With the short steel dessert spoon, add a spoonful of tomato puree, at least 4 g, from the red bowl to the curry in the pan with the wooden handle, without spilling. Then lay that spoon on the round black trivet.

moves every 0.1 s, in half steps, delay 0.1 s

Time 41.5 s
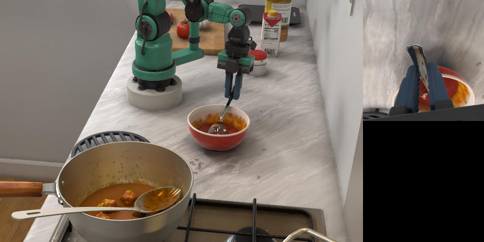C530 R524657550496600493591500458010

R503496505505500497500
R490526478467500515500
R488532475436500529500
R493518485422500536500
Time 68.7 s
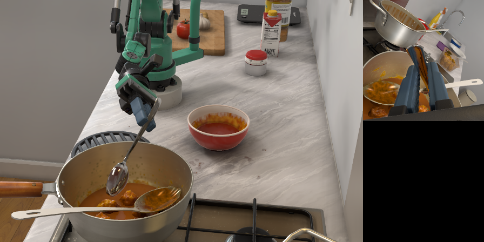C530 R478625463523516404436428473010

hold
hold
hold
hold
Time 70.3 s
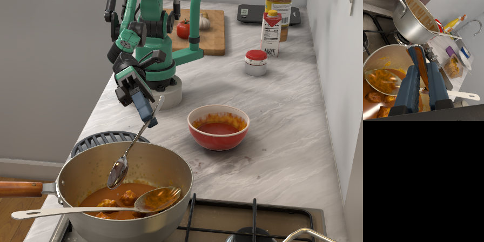C530 R480624465536535413473415455010

R507510519524454595500
R504516522528458599500
R500526529533466606500
R497530532532478604500
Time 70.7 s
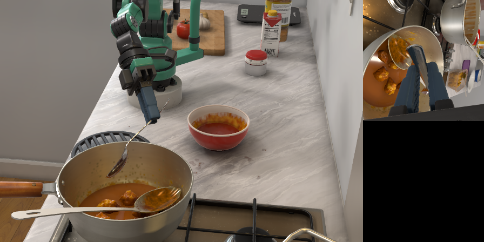C530 R481627470521572434546433441010

R493530538533494595500
R491526544533508586500
R491518548528522566500
R491514553523530551500
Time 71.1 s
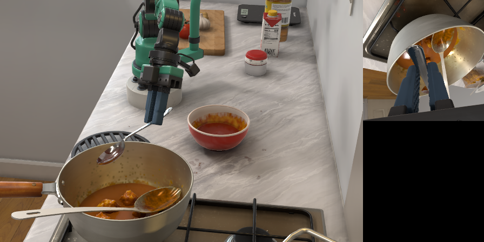C530 R480633479471584454569485430010

R491508557516538530500
R490506560511544515500
R488506560504546505500
R486510559500548500500
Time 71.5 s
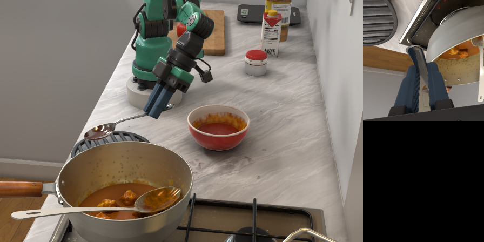C530 R477634491448581473547500412010

R484516556500548500500
R482526552502548499500
R478540548500546500500
R477550541500542500500
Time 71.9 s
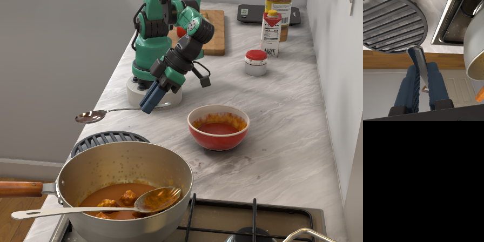C530 R474639502443581491515500401010

R478562534500538500500
R480568529500534500500
R483572521500530500500
R487570515500524500500
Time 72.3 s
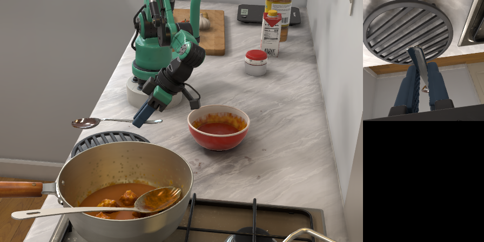C530 R469653508442581506489500401010

R491562509500516500500
R495552504500510500500
R498546501
R500536500
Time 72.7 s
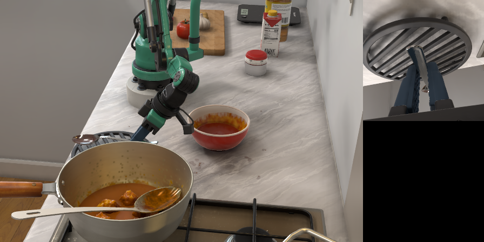C530 R468665509443581511481500402010

R500528500
R500520500
R500514500
R500510500
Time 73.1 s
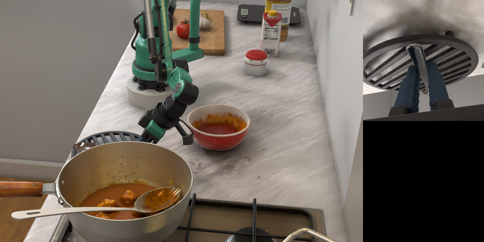C530 R468669509443581511481500402010

hold
hold
hold
R500500500500500500516
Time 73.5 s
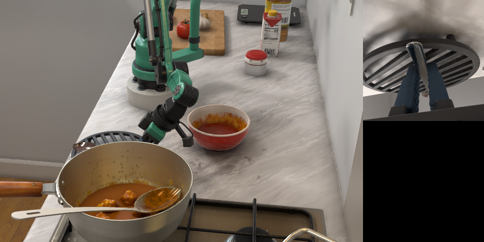C530 R468670509443581511481500402010

hold
hold
hold
hold
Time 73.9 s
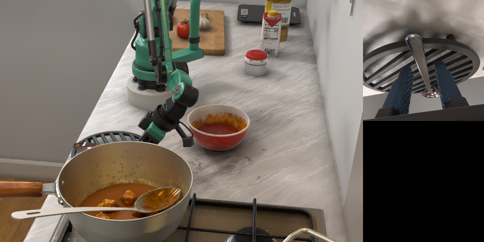C530 R468670509443581511481500402026

hold
R500496500500500500506
R500486500
R500470500500500500504
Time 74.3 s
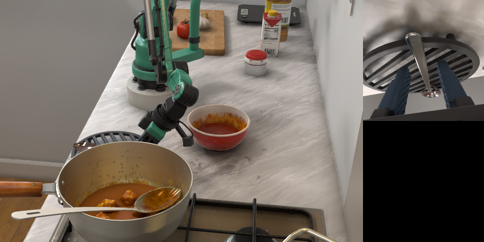C530 R468669509443581511481500402032

R500450500
R500434500500500500506
R500422500
R498422501500500500504
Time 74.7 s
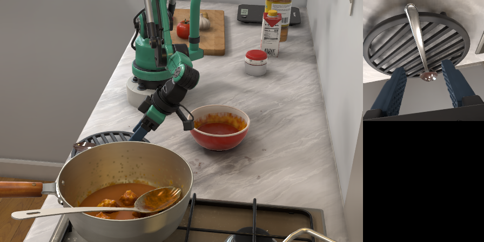C530 R468658509443581511481500402042

R498426501
R500442500
R500460500
R500478500
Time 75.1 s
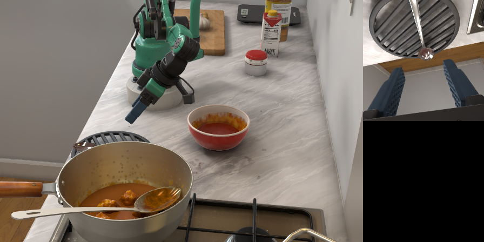C530 R468645509443581511481500402046

hold
R500498500500500500503
hold
hold
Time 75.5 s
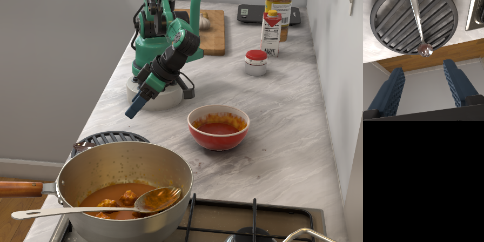C530 R468643509443581511481500402047

hold
hold
hold
hold
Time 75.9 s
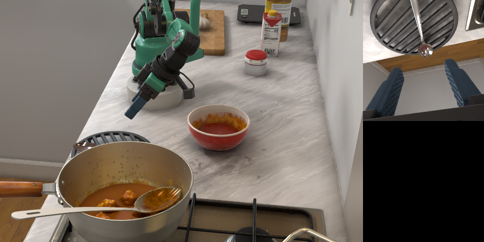C530 R468643509443581511481500402049

hold
hold
hold
hold
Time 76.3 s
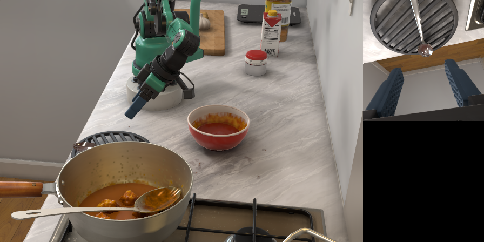C530 R468643509443581511481500402049

hold
hold
hold
hold
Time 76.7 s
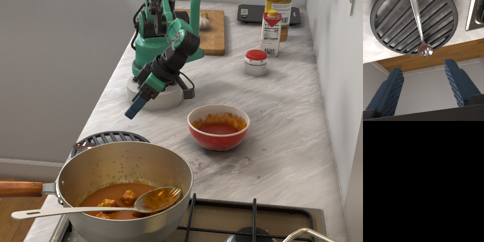C530 R468643509443581511481500402049

hold
hold
hold
hold
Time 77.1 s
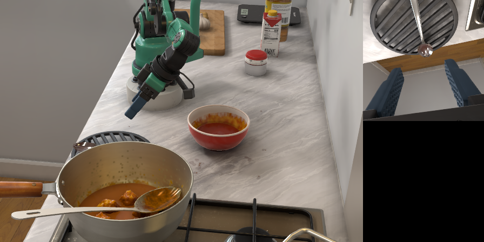C530 R468643509443581511481500402049

done
